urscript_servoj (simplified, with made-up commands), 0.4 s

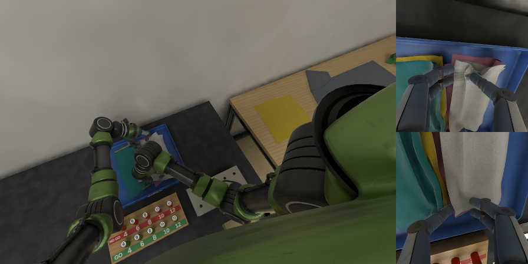R joints -37 2 99 23 -83 128, 399 42 34, 0 -19 -98, 0 -98 19, 28, tips 0 -23 145, 12 22 146, -12 22 146. L joints -7 23 67 51 -84 94, 598 41 33, 0 -19 -98, 0 -98 19, 28, tips 0 23 145, 12 -22 146, -12 -22 146. Torso joints 732. Base. Camera 94 -29 861, 45 -22 -86, -43 -90 0
right: servoj([-0.6394, 0.0374, 1.7209, 0.4009, -1.4466, 2.2262])
right: rq_move(199)
right: set_thumb([0.000, -0.023, 0.145])
right: set_index([0.012, 0.022, 0.146])
right: set_middle([-0.012, 0.022, 0.146])
left: servoj([-0.1306, 0.3947, 1.1643, 0.8853, -1.4636, 1.6420])
left: rq_move(198)
left: set_thumb([0.000, 0.023, 0.145])
left: set_index([0.012, -0.022, 0.146])
left: set_middle([-0.012, -0.022, 0.146])
set_torso([0.732])
set_base([0.000, 0.000, 0.0000])

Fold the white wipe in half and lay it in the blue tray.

right: servoj([-0.6553, 0.0491, 1.7071, 0.4294, -1.4077, 2.2331])
right: rq_move(189)
right: set_thumb([0.000, -0.026, 0.145])
right: set_index([0.012, 0.024, 0.146])
right: set_middle([-0.012, 0.024, 0.146])
left: servoj([-0.1126, 0.3854, 1.1980, 0.8419, -1.4942, 1.6501])
left: rq_move(188)
left: set_thumb([0.000, 0.026, 0.145])
left: set_index([0.012, -0.025, 0.146])
left: set_middle([-0.012, -0.025, 0.146])
